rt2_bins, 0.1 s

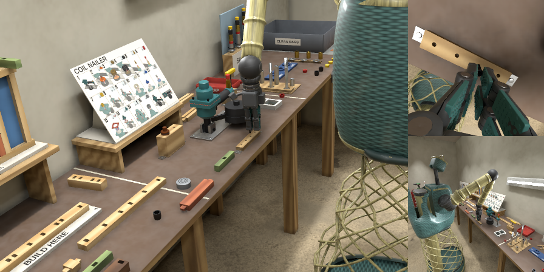R 517 -160 64, 0 0 -100, 2 -100 0, 8. Base. Camera 13 1521 845, 35 -84 -42, -93 -35 -9

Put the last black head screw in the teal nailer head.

0 132 125 146 128 128 137 254 128 128 128
